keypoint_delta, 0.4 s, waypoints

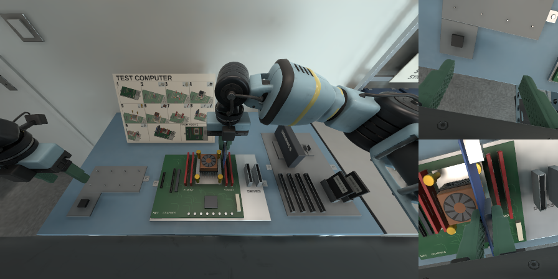R 49 359 274, 0 100 0, 100 0 0, 11. L -375 347 158, 0 100 0, 100 0 -1, 78. Base. Head 0 50. Camera 524, 0 77 64, 100 0 0

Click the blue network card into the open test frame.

R356508463510500502488500502 L500500500500500500500500500 B500500500 E500500
